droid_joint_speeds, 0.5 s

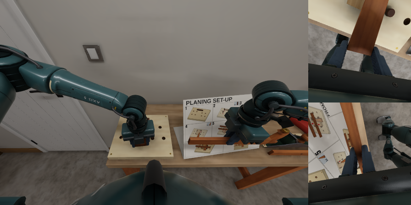R joints 103 77 -102 136 -88 88 -32, 313 -282 194, 0 0 -100, -100 0 0, 11. L joints 105 23 -114 122 -88 68 -75, 329 58 137, 0 1 -100, 16 -99 -1, 48. Torso joints 479. Base. Head 0 41. Camera 114 0 555, 75 0 -66, 0 -100 0

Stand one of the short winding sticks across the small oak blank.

[0.02, 0.00, 0.02, 0.00, 0.03, 0.02, -0.01, 1.00, -0.16, -0.20, -0.08, -0.17, -0.14, -0.09, 0.08, 0.65, -0.010, 0.000, 0.000, 0.000, 0.00, 0.00]
